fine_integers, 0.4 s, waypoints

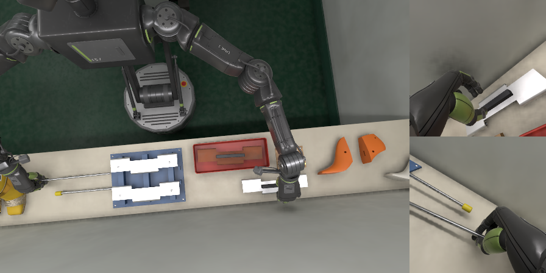R 504 -375 894, -1 18 -98, 100 1 -1, 0, tips 8 45 121, 18 46 122, 7 44 66, -10 42 60, -22 40 55. L 609 575 950, -1 16 -99, -100 -1 1, 29, tips 15 -25 124, 24 -69 125, 6 -69 125, -10 -40 66, -22 -39 59. Base. Camera 470 295 1861, -9 1 -100, 9 100 0
50381,-37524,89386,-21172,-21307,-1868,0,802,4537,12148,1777,4572,12224,655,4432,6637,-1018,4186,5978,-2173,4046,5460,60879,57534,94999,-21498,21329,1828,2912,1513,-2478,12435,2386,-6883,12505,621,-6897,12510,-979,-4028,6598,-2162,-3891,5933,0,0,0

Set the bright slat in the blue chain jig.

50344,-37562,89395,-21148,-21285,-1923,0,1740,4343,12317,1628,5170,12447,650,4441,6710,-1026,4172,5988,-2078,4053,5404,60897,57734,94599,-21443,21250,1849,2825,1491,-2443,12433,2388,-6793,12501,619,-6904,12507,-979,-4030,6612,-2144,-3892,5936,-7,-14,1
